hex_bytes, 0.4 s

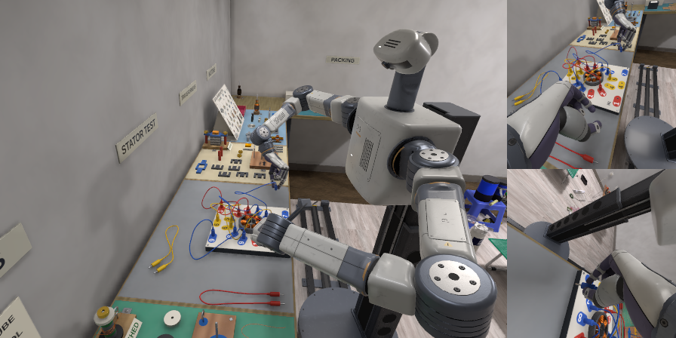R 118 646 1034, -15 91 -39, 94 1 -33, 0, tips 15 35 124, 16 56 125, 7 45 63, -10 43 56, -22 42 51. L 94 588 634, 41 87 29, 58 0 -82, 9, tips 16 -30 124, 15 -64 125, 7 -43 74, -10 -41 66, -21 -39 60. Base. Camera 744, 2 48 88, 100 -3 0

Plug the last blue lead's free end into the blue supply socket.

667A4895C80C333822FFD80780F7FB800800800800800800800800800800800800800800800800800800E84800800800800800800800800800800800800800800800800800800
